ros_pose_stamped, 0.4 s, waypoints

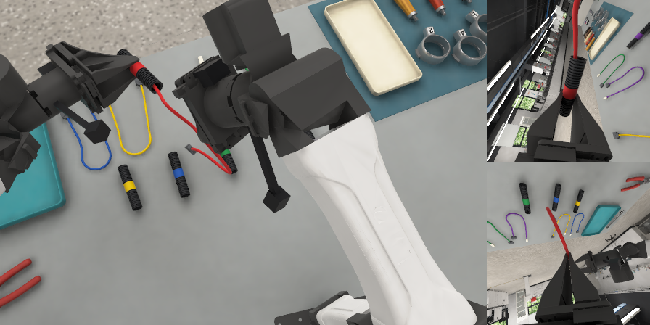R 368 -144 280, 41 50 -76, -55 80 23, 3. L 519 -55 261, 52 -84 -12, -23 0 -97, 20. Camera 154 -147 760, 32 -8 -94, -22 -98 1
right_pose: {position: {x: 0.3681, y: -0.1439, z: 0.2803}, orientation: {x: -0.244, y: 0.907, z: 0.201, w: 0.280}}
right_gripper: {position: 0.0031}
left_pose: {position: {x: 0.5188, y: -0.0548, z: 0.2613}, orientation: {x: -0.273, y: 0.697, z: -0.652, w: 0.118}}
left_gripper: {position: 0.0205}

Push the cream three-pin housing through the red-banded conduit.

right_pose: {position: {x: 0.3682, y: -0.1439, z: 0.2803}, orientation: {x: -0.244, y: 0.906, z: 0.201, w: 0.282}}
right_gripper: {position: 0.0000}
left_pose: {position: {x: 0.5189, y: -0.0547, z: 0.2615}, orientation: {x: -0.274, y: 0.697, z: -0.652, w: 0.119}}
left_gripper: {position: 0.0153}
